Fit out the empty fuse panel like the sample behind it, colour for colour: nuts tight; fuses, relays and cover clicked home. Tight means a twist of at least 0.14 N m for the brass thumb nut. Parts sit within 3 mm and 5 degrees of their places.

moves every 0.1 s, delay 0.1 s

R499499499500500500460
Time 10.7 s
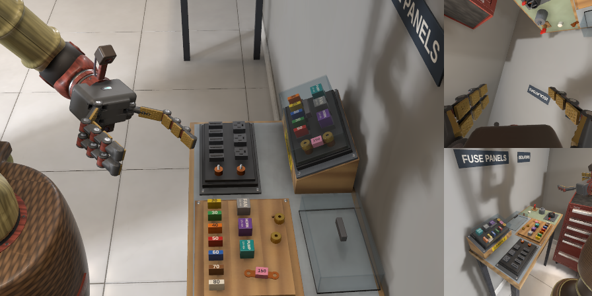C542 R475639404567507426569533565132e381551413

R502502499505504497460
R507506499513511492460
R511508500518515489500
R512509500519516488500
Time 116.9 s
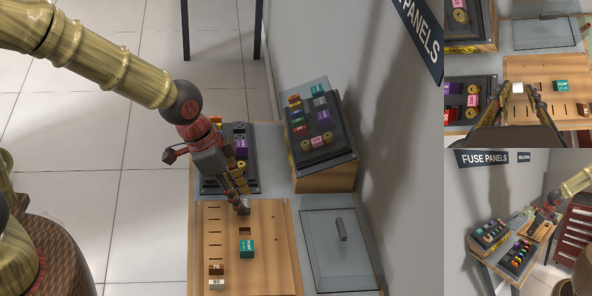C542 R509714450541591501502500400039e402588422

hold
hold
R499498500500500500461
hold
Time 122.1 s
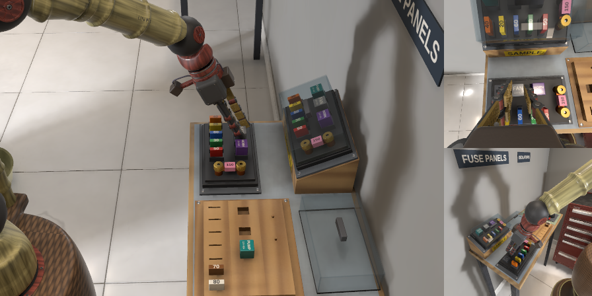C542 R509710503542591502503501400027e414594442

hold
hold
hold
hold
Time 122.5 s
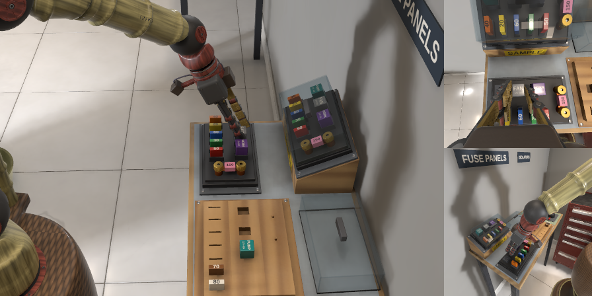C542 R509710503541591502503501400032e414593442

R497495497
R493485497
R489475495500500500506
R488474479
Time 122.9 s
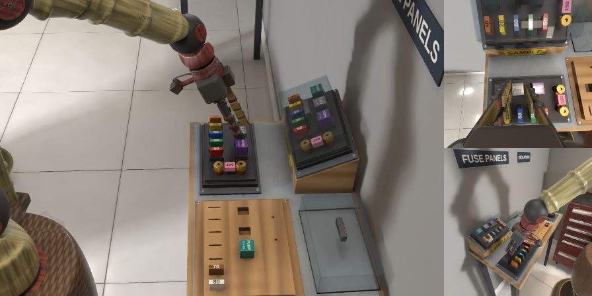C542 R508708503540591502503501400033e412592441

R491482460
R495491449
R498497447
R499500447
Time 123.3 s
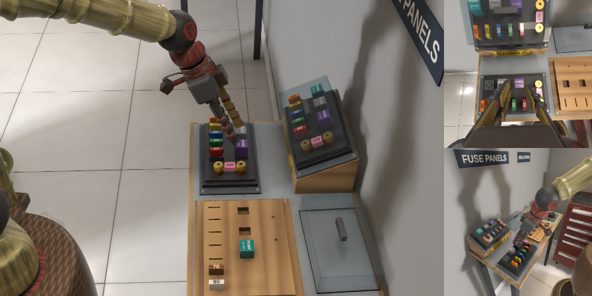C542 R504700489541591502503501400039e404588430

R499501446
R499501446
R499500446
R499500446
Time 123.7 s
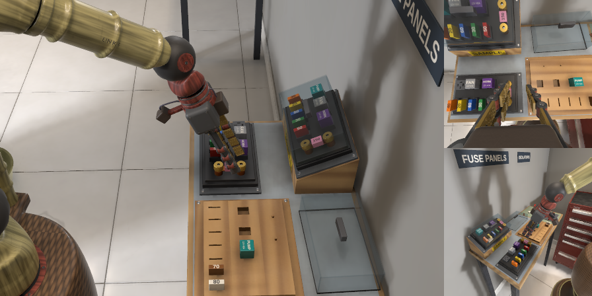C542 R505701466541591502503501400039e396586422

R499500446
R498501446
R499501447499501500500
R500504449
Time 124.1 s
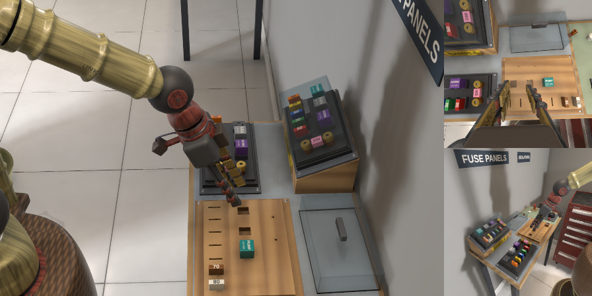C542 R504702443541591502503501400039e390585417

R502507454
R504510467
R505512480
R503509491
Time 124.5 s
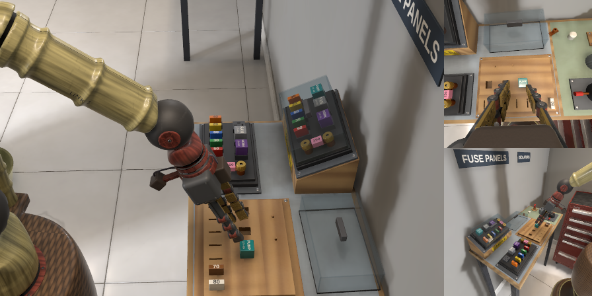C542 R505704425541591502503501400039e390585417

hold
R499498499
hold
R500500499
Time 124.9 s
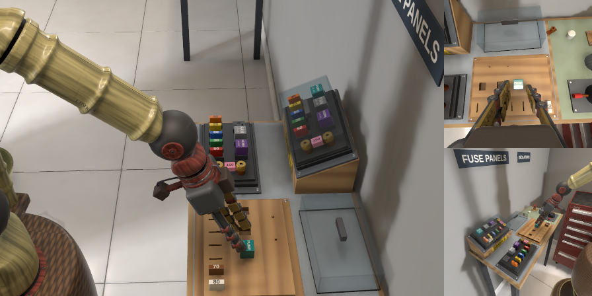C542 R507708422541591501502500400039e393585417

R504507499
R507515499
R508517499
R506513499
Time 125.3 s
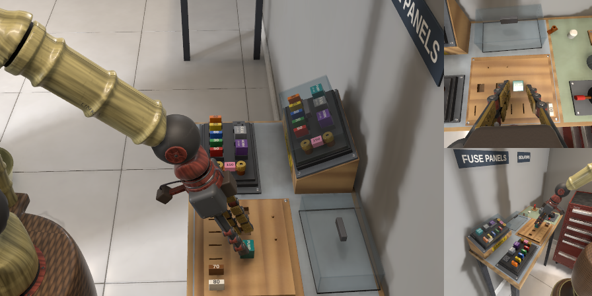C542 R508711422541591501502500400039e397586417

R502506499
hold
hold
R499498499500500500461
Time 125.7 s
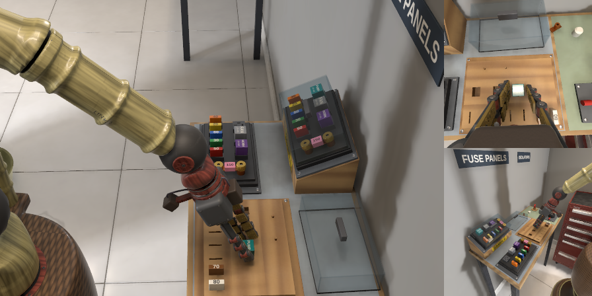C542 R510715422541591501502500400039e401587417

hold
hold
hold
hold
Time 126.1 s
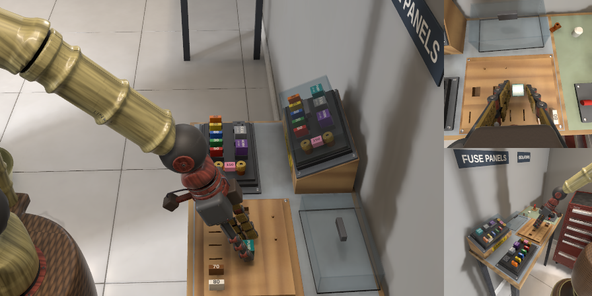C542 R510715422541591501502500400037e401587417

hold
hold
hold
hold
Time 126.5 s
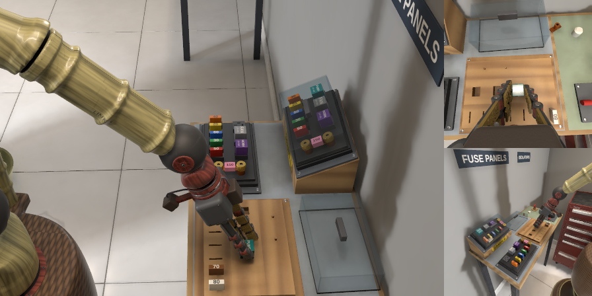C542 R510715422541591501502500400027e401587417

hold
R499496499
R499486499
R499473501
